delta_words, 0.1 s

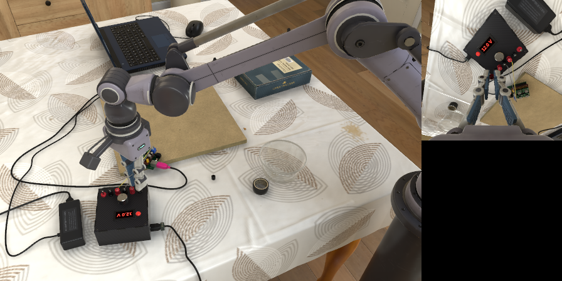R -158 609 523, 1 100 0, -78 1 63, 9. Camera 715, 0 69 72, 100 1 0

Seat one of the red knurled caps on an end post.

R left 58 up 1 near 7 tipleft 1 close 8
